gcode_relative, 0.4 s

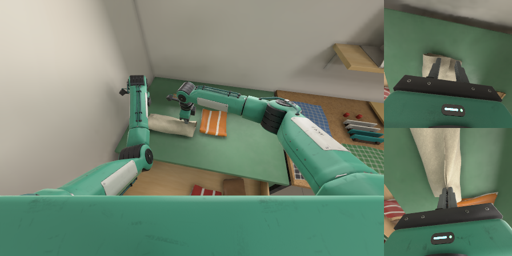R 625 30 855, 1 3 -100, 98 -20 1, 3. L 695 279 842, -6 10 -99, 98 -19 -8, 36. Base. Head 0 55. Camera 129 1 1505, 57 0 -82, 0 -100 0

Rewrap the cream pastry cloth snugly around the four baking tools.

T1 G91 G1 X-7.7 Y3.5 Z5.1 A0.5 B0.5 C-0.1 S5.2
